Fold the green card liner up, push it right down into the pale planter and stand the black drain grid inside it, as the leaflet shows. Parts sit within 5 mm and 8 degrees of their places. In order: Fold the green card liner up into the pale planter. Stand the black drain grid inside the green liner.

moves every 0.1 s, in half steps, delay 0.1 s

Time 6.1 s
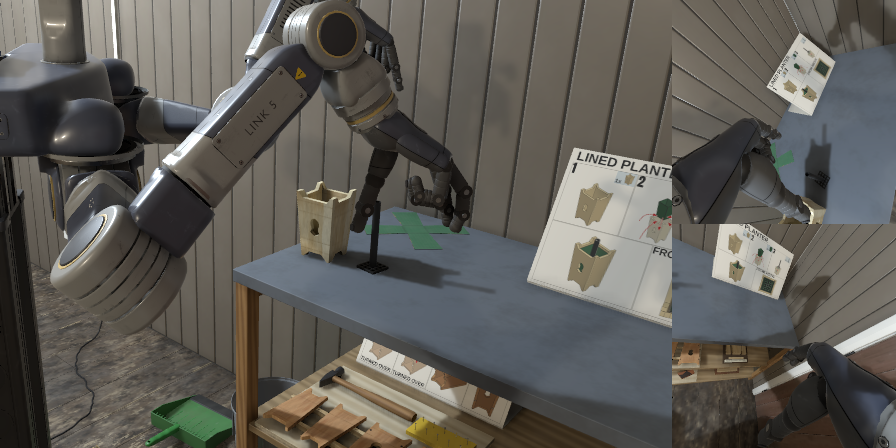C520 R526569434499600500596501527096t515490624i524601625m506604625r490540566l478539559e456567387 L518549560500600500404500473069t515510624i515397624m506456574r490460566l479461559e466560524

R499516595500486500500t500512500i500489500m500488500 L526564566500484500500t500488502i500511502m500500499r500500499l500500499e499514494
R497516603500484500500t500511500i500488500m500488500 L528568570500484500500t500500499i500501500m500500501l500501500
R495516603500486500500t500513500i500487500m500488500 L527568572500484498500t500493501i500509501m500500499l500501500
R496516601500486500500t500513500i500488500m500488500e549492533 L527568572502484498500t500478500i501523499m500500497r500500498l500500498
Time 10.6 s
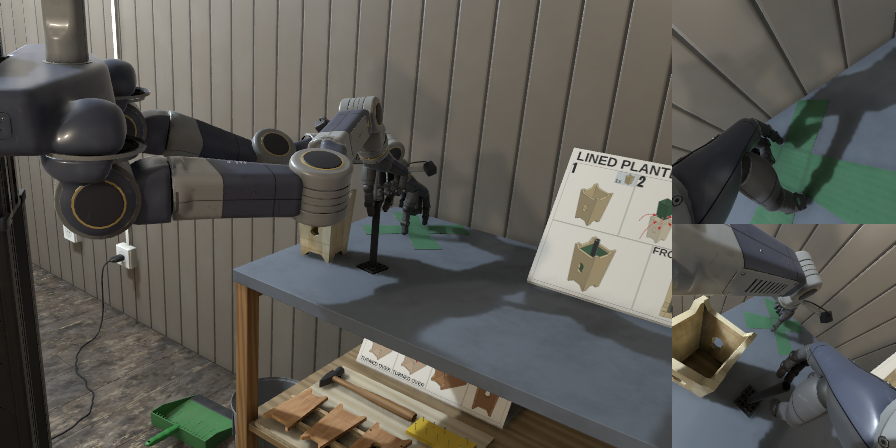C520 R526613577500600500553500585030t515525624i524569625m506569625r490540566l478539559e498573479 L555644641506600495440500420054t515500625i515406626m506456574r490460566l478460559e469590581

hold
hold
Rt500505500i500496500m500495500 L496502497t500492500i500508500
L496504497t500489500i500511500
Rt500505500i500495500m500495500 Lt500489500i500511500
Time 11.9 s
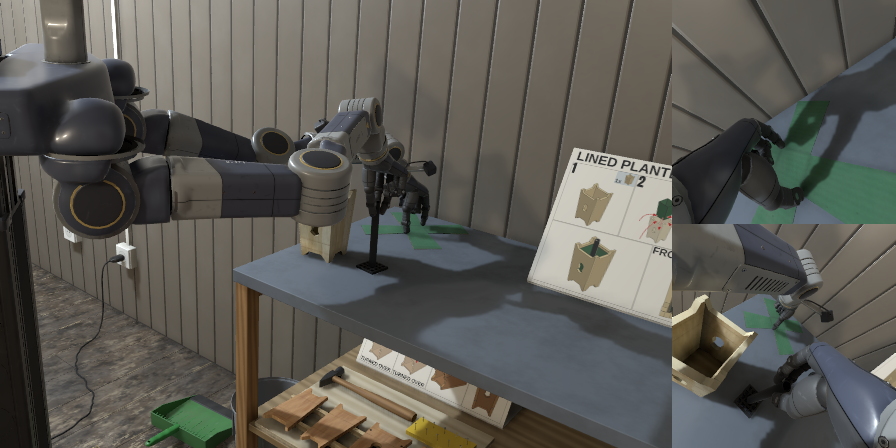C520 R526613577500600500553500585009t515534625i524559626m506558626r490540566l478539559e498574479 L555644641506600495441500420041t515492625i515415626m506456568r490460561l479460555e469590581

Rt502518493i498492497m500492496r500500497 Lm500500497r500499497l500499498
Ri498491497r500500497l501500497
Rr500500497 Lm500500497l500499498
Rt501516494m499492496r500500497l500500498 Lm500499498r500499499l500499498
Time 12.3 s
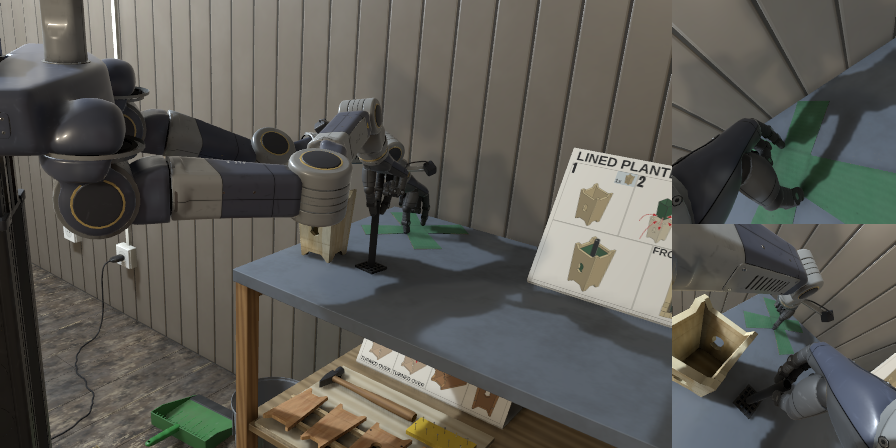C520 R526613577500600500553500585007t516536624i524559625m507557625r490540562l479539556e498574479 L555644641506600495441500420041t515492625i515415626m506456565r490459558l478459553e469590581

Rr500500497l500500498
hold
Rr500501497l500501498 Lm500499499r499499499
hold
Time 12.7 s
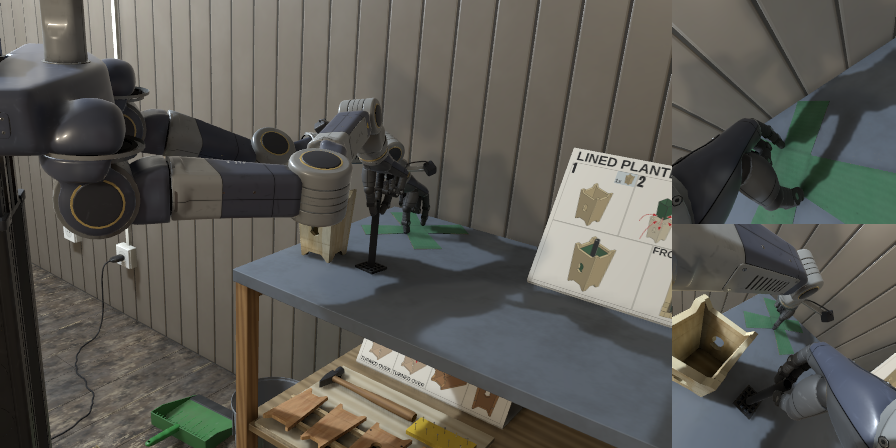C520 R526613577500600500553500585006t515536624i524559625m506557625r491540559l479539553e498574479 L555644641506600495441500420042t515492625i515415626m506455563r490459557l478459551e469590581

R500500500
Rr499501499l500501499
hold
hold
Rr500502499l500501499e498514502
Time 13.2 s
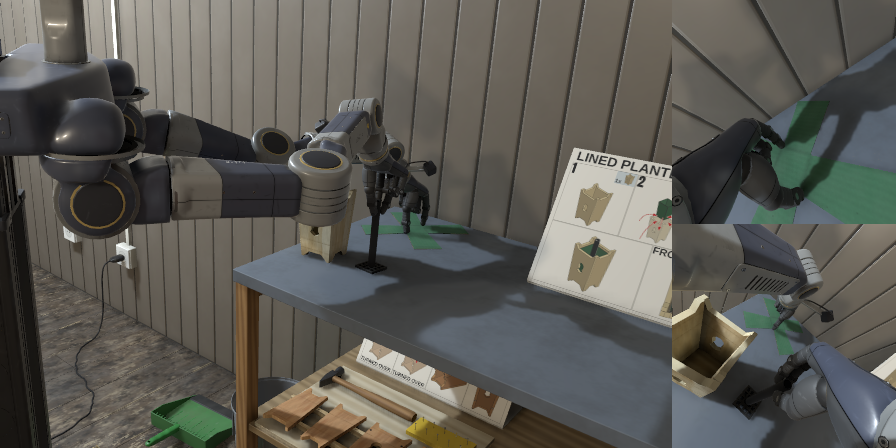C520 R526613577500600500553500585006t515536624i524559625m506557625r490541557l478541552e497574479 L555644641506600495441500420042t515492625i515415626m506455563r490458556l478458551e469590581

Re495536507
R498500498500500500500e492548513
Re489548516
Re486546520
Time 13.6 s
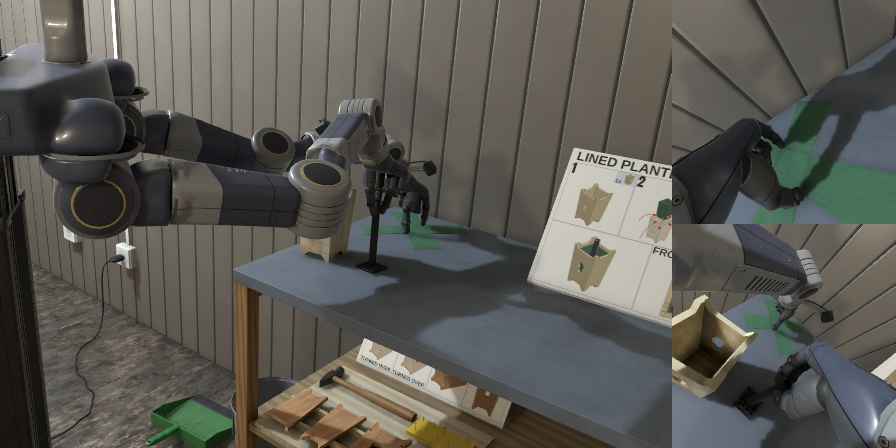C520 R526613577500600500553500585006t515536624i524559625m506557625r490543556l478542551e497580480 L555644641506600495441500420042t515492625i515415626m506455563r490458556l478458551e469590581

Re484544521
Re482542523
Re479538527
Re477536526
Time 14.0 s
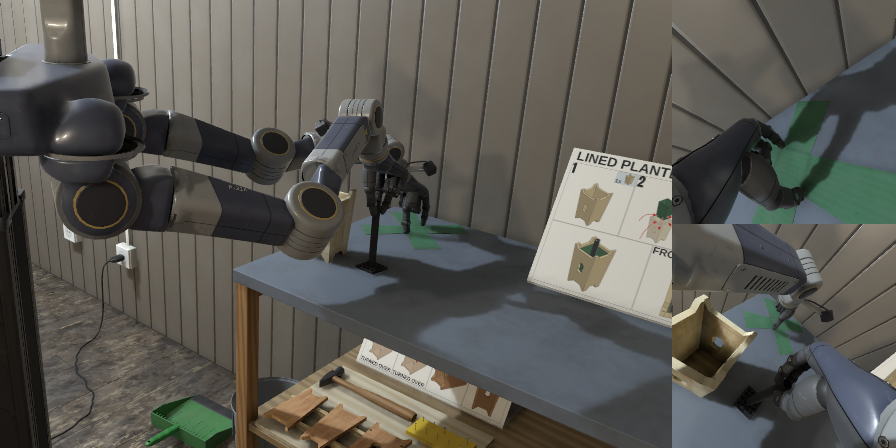C520 R526613577499600500553500585006t515536624i524559625m506557625r490543556l478542551e493590484 L555644641506600495441500420042t515492625i515415626m506455563r490458556l478458551e469590581

Re475534528
R500498500e476526528 L497504495
R500488500e486508520 L495492495
R498474498 L489472492500502500500
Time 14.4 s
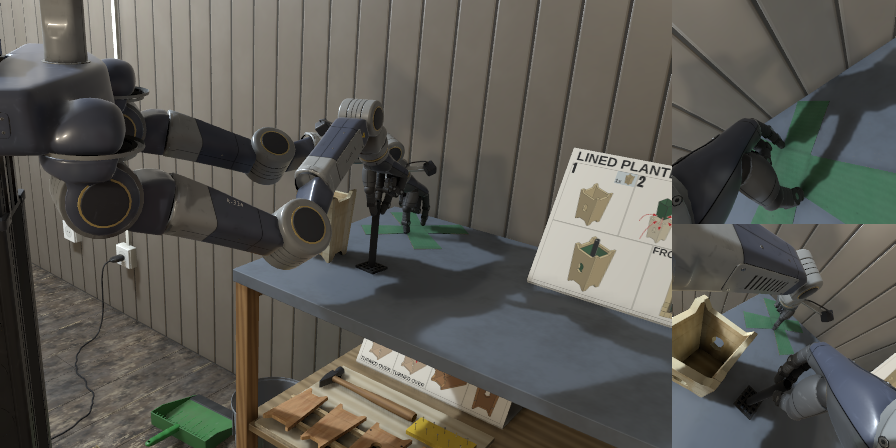C520 R526613577499600500553500585006t515536624i524559625m506557625r490543556l478542551e488597490 L555644641506600495441500420042t515492625i515415626m506455563r490458556l478458551e469590581

R499444496 L476440485500504500500
R496418497500498500500i498490496m500493497 L462418477500506500500e514498433
R496404497500496500500 L463406479500512500500
R496400497500496500500 L476398487500518500500
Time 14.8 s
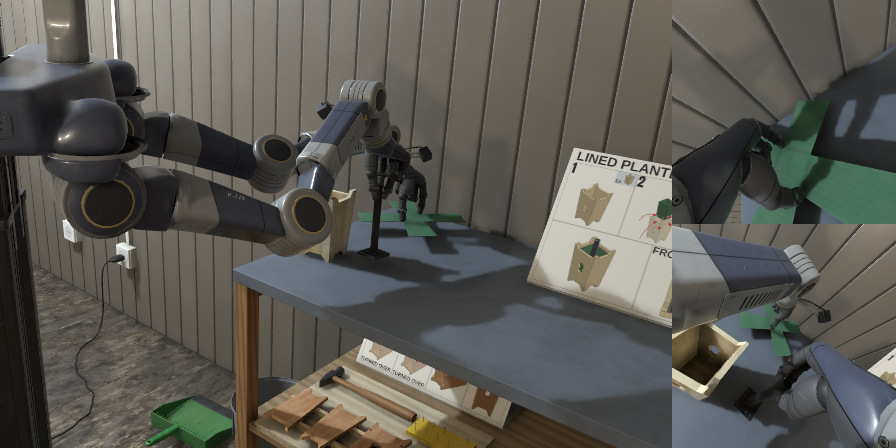C520 R526603578499600500552501585006t515536624i524559625m506557625r490543556l478542551e489591493 L551633638506600495438500421042t515492625i516415626m506455563r490458556l478458551e471591570

R498400498500494500500 L482394488500522500500
R500400498500494500500 L479396484500524502500
R498400498500492500500 L461410468500526502500e508460477
R497400495502492498500 L444426451500528500500
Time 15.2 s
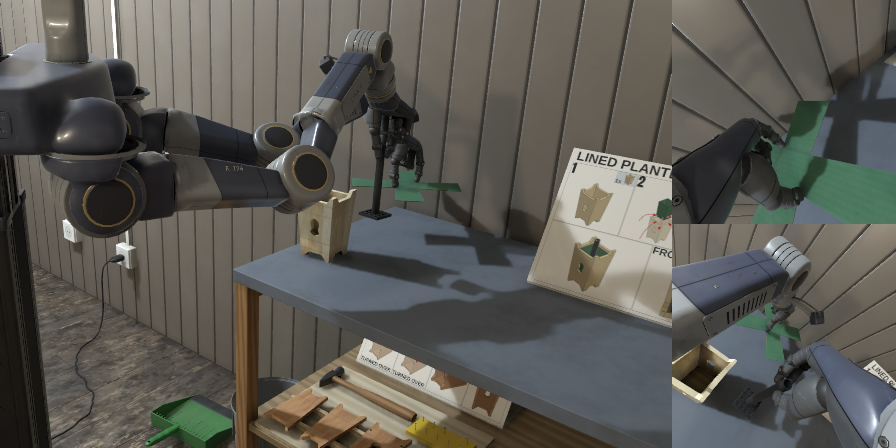C520 R526581578499600500549501587006t515536624i524559625m506557625r490543556l478542551e488574497 L546611636505600494427500432042t515492625i516415626m506455563r490458556l478458551e473583567

R497414495502494498500 L431454434500528500500
R499436496500496500500 L424478429500526502500
R498464498500496500500 L422494427500524502500e494518434
R498486498 L420500426500524502500e491516437
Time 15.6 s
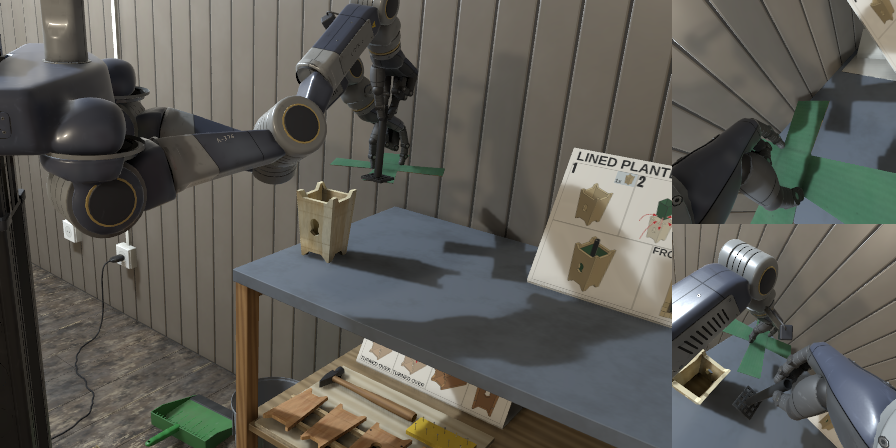C520 R526563577499600500544501590006t515536624i524559625m506557625r490543556l478542551e484557501 L532600623504600493414500448042t515492625i516415626m506455562r490458556l478458551e474582553

L420500424498524502500e488518443
L420500424498522502500e487518451
L420500426500522502500e485516450
R498500498 L420500428500522502500e484506446
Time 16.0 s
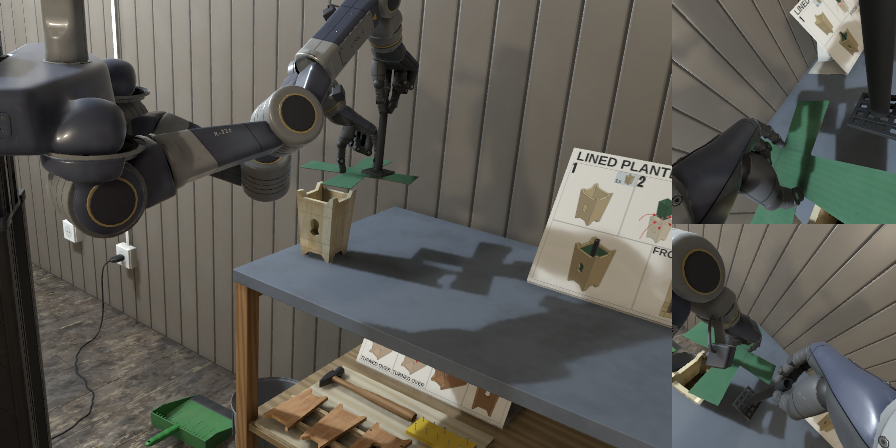C520 R526561578499600500543500590006t515536624i524559625m506557625r490543556l478542551e484555501 L515600607504600493407501464042t515492625i516415626m506455562r490458556l478458551e471586540

L434506439500518502500e484490452
L455512457499514504500e488482457
L476512477e493486474
L489506492498502502500
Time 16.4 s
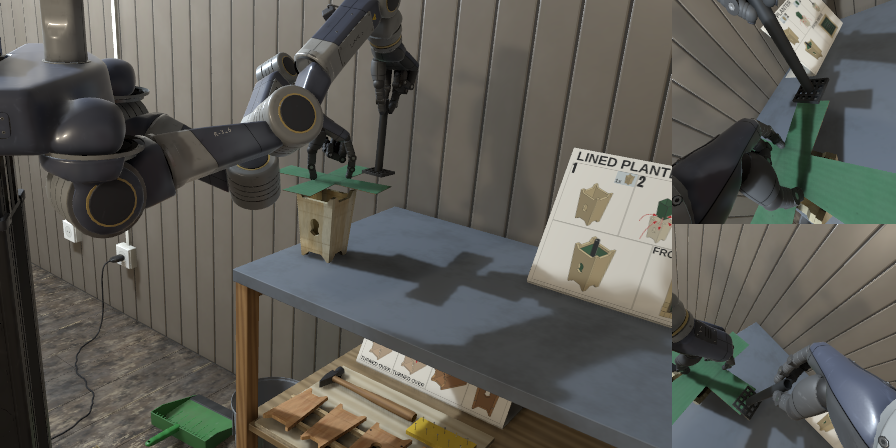C520 R526561577499600500544500590006t515536624i524559625m506557625r490543556l478542551e484555501 L501601594502600493403501477042t515492625i516415626m506455562r490458556l478458551e468585528

hold
hold
hold
hold
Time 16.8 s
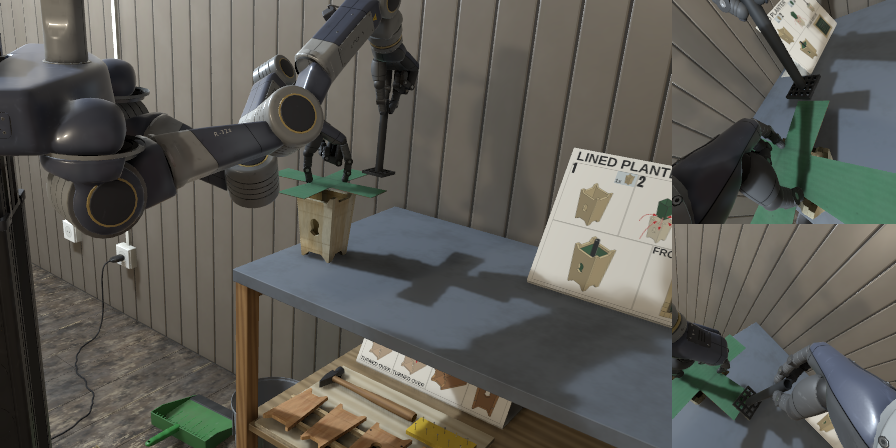C520 R527561578499600500544500590006t515536624i524559625m506557625r490543556l478542551e484555501 L500602594502600492402500478042t515492625i516415626m506455562r490458556l478458551e467584527

L498498498
R495498495 L496496497
hold
L498498498
hold
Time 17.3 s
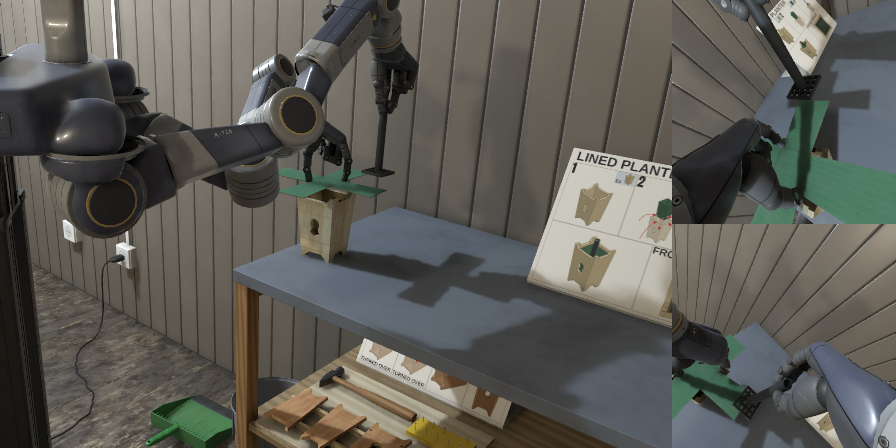C520 R526561577499600500544500590006t515536624i524559625m506557625r490543556l478542551e484556501 L500602593502600492402500478042t515492625i516415626m506455562r490458556l478458551e467584527

hold
L500512500
L502526500
L500524500
L498516500
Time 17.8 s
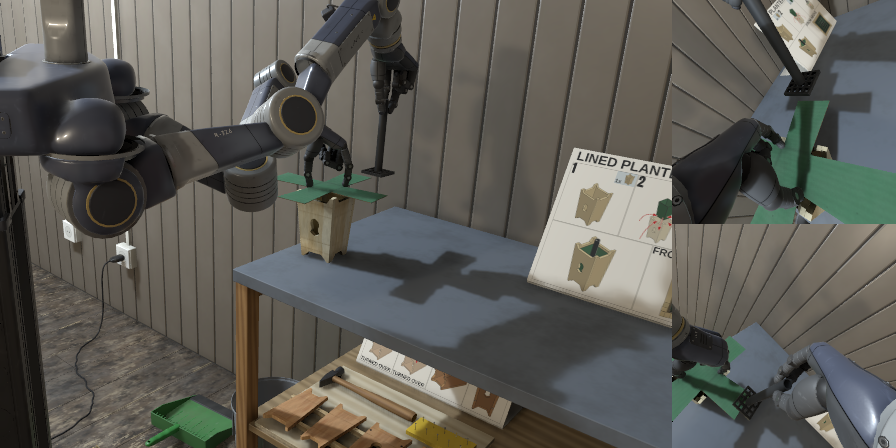C520 R526561577499600500544500590006t515536624i524559625m506557625r490543556l478542551e484556501 L500606594501600492402499478042t515492625i516415626m506455562r490458556l478458551e467586527

L498508498
L498504498
hold
hold
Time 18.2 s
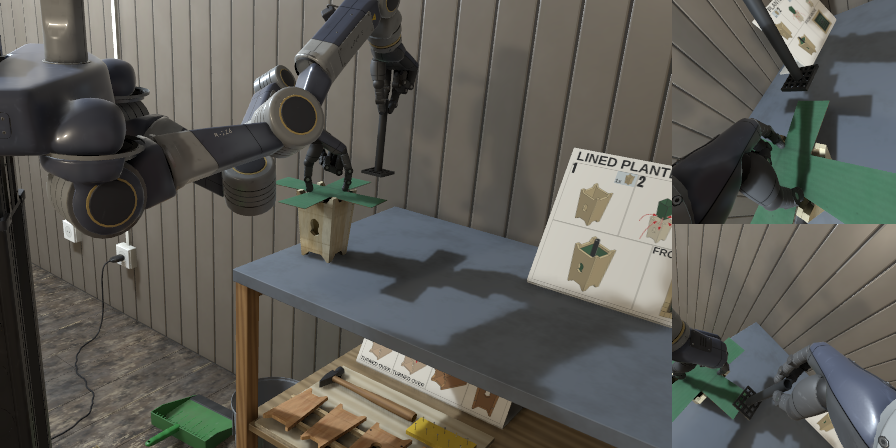C520 R526561577499600500544500590006t515536624i524559625m506557625r490543556l478542551e484556501 L500608594502600492402500478042t515492625i516415626m506455562r490458556l478458551e467587527

L498500500
hold
hold
hold
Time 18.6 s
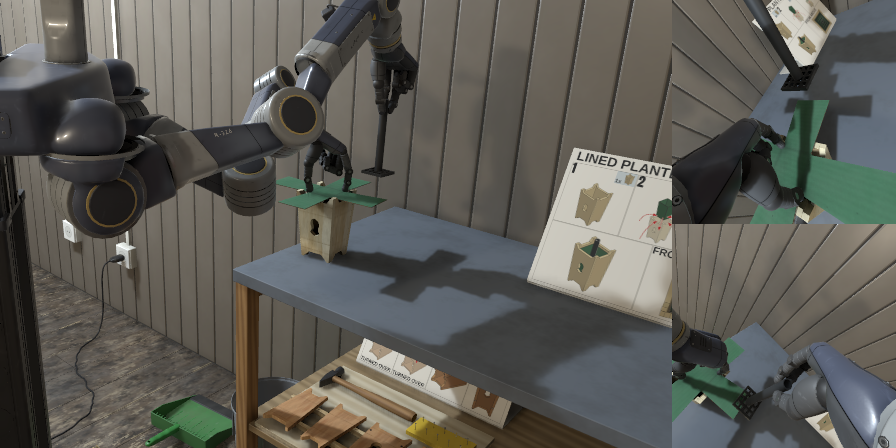C520 R526561577499600500544500590006t515536624i524559625m506557625r490543556l478542551e484556501 L500608594501600492402500478042t515492625i516415626m506455562r490458556l478458551e466588527

L498498498t501484499i501514499m500501501r500499500
L498496498t500492500i500507500m500501505r500500502l501502502
L498492498t500501500i500499500m500502508r500502507l500501505
Rt502515495i498489496m500494498 L498486500t500504500i500496500m500500506r500502508l500501505
L498478500i500495500m500500506l500501503
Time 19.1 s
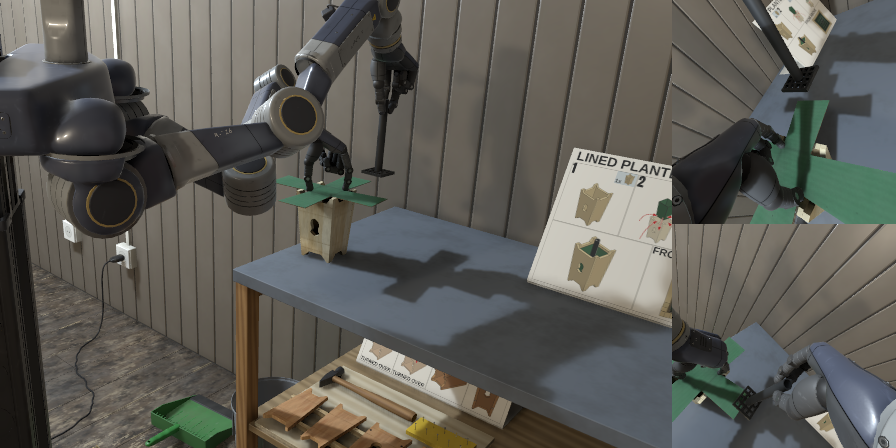C520 R526561577499600500544500590006t515536624i524559625m506557625r490543556l478542551e484556501 L501607594501600492402500478041t515492625i515415626m506457569r490459561l478460555e467587527

L498470502m500500505l500500502e507478505
L501452516i500499500r500500502e514448511
L506440536m500500501l501500502e521430530
L513452563e526446560
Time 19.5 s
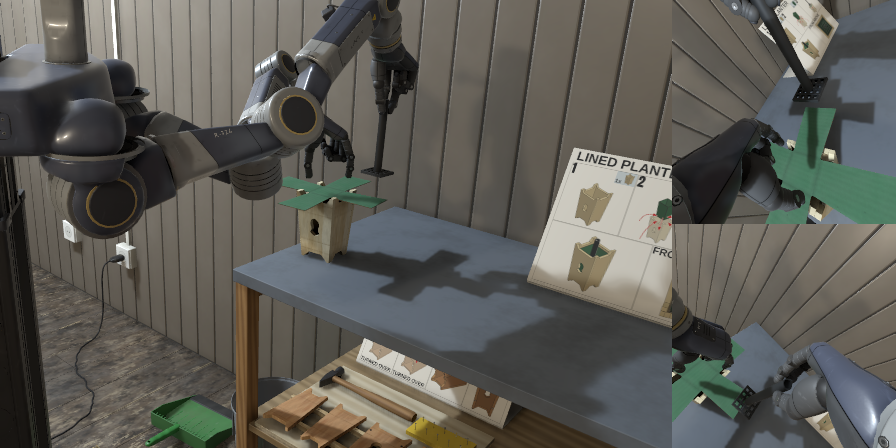C520 R526561577499600500544500590006t515536624i524559625m506557625r490543556l478542551e484556501 L501599596502600492402500478047t515496625i515410626m506456574r490460566l478460557e468581529

R494500501 L517472584e526466580
R477508512500498500500 L517482595l500500501e520472587
R457514523502496500500 L517484595
R433520534502494498500 L517482593
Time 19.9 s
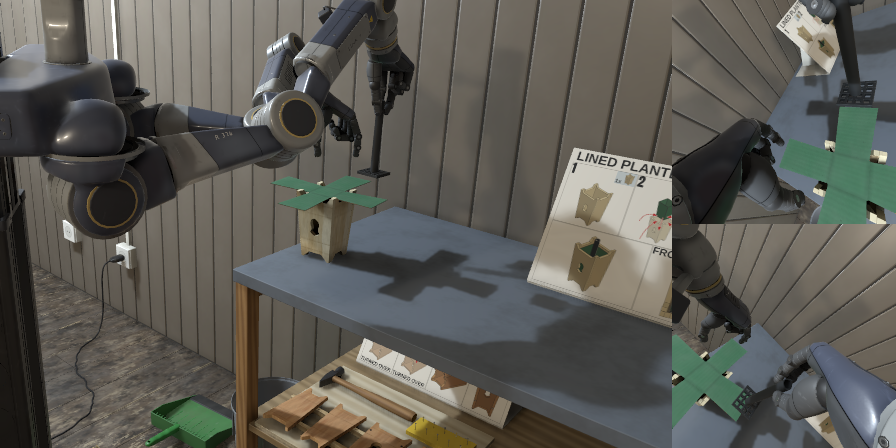C520 R523562579499600500543500590006t515536624i524559625m506557625r490543556l478542551e484557501 L505593615501600492402499478047t515496625i515410626m506456574r490460566l478461559e474571545

R417524544504492499500 L518482591
R412528549504492501500e488536520 L517482593
R416528546504492501500 L519484593
R442526530 L520484591
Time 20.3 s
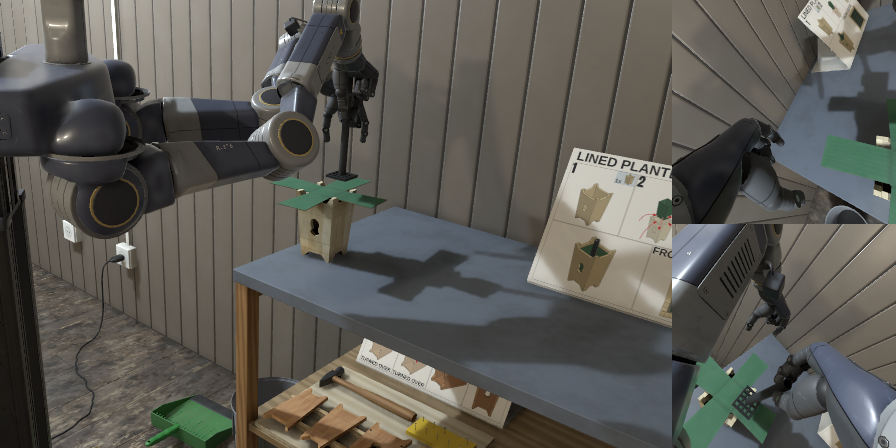C520 R506568590500600503538497593006t515536624i524559625m506557625r490543556l478542551e482566505 L509589636501600491402499479047t515496625i515410626m506456574r490460566l478460559e474566566

R469524513 L520482591
R487514502 L520482591502498498500
L518484589
R498498498500498500500 L515486574
